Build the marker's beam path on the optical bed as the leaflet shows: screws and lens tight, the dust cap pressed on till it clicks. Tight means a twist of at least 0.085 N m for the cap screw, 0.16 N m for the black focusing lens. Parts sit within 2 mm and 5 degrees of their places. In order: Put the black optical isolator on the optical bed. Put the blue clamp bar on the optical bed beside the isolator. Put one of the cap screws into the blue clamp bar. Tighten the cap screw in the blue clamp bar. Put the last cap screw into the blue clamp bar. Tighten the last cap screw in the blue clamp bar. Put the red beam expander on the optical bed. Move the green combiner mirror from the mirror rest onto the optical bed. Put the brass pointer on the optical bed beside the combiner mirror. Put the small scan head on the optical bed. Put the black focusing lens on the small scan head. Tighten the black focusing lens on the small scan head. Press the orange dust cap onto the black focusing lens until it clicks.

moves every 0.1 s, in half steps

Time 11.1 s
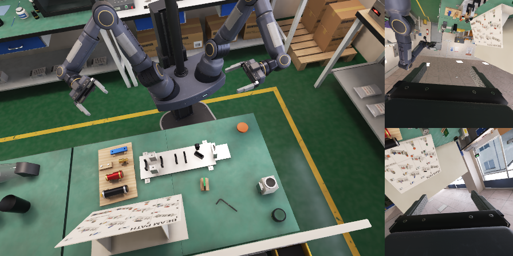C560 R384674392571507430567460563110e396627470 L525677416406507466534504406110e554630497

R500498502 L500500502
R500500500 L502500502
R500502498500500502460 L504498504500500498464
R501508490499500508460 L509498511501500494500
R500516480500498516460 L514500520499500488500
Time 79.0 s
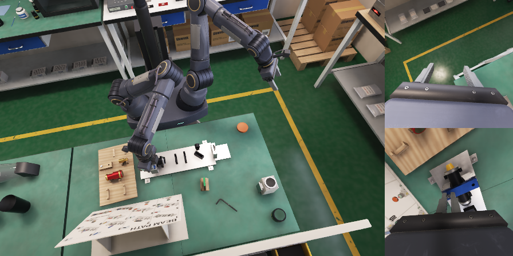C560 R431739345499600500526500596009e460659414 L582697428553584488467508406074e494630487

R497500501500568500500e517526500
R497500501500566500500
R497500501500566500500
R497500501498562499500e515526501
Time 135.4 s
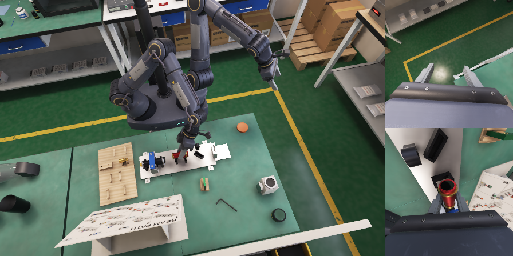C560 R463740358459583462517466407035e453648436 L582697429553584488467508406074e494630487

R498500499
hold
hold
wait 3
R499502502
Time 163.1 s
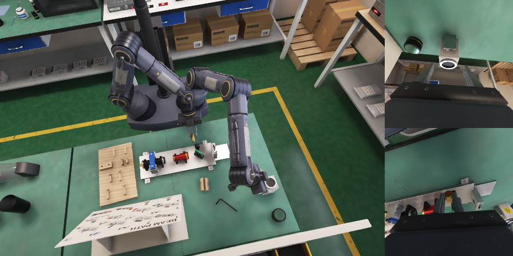C560 R481742385509590457600494508018e426629420 L558729320556582511480500598074e524657388

R518522502494476513500
R511516499497486508500
R503512499499494504500
R498506499500498500500
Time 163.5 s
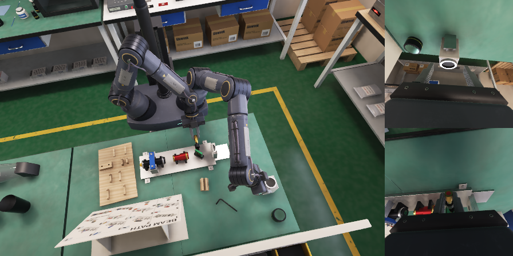C560 R483746384508589455599500517018e431632420 L558729320556582511480500598074e524657388

R497502501
R497500501
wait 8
R496498501
R494498498500498500500
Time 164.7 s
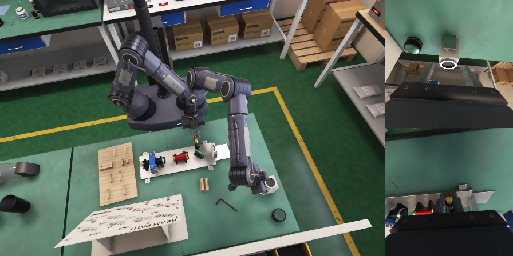C560 R483746384508589456598500517018e431632420 L558729320556582511480500598074e524657388

R497498497
R498498493
R499498491
R499498489
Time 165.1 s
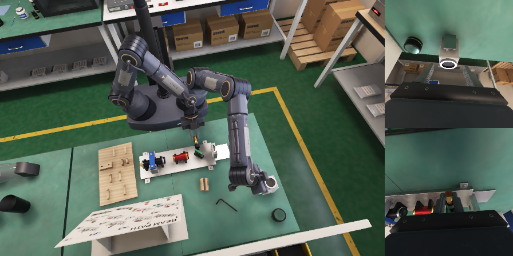C560 R483746383508589456598500518018e431632418 L558729320556582511480500598074e524657388

R501498492
R501498492
R499498489498500499500
R499498489
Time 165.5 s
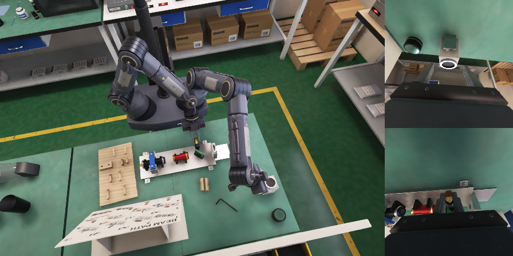C560 R483746380509589456598500518018e431632417 L558729320556582511480500598074e524657388

R499498489
R499498489
R499498491
R499498491
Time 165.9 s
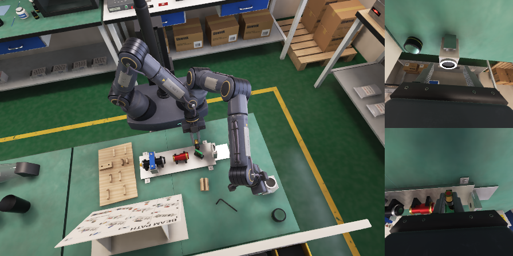C560 R484746378509589456598500519018e431632416 L558729320556582511480500598074e524657388

R499498491
R497498501
hold
hold
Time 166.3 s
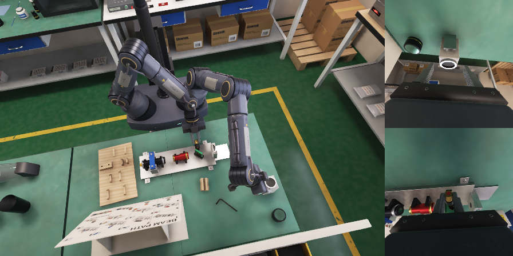C560 R484746378509589456598500518018e431632416 L558729320556582511480500598074e524657388

hold
hold
hold
R497498501500500500514
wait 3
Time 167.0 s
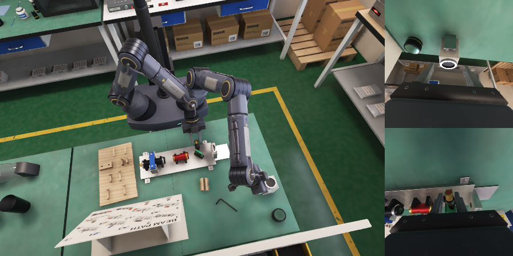C560 R484746378509589456598500518033e431632415 L558729320556582511480500598074e524657388

hold
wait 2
R497498501
R497496503
R496488507
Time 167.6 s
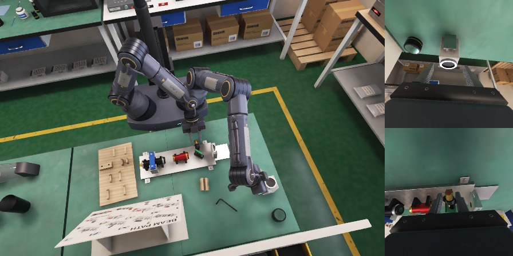C560 R483746378509589456598500518032e431632416 L558729320556582511480500598074e524657388

R494480511500502500500
R488470511499506497500
R478462509500512494540
R461458502502526488540
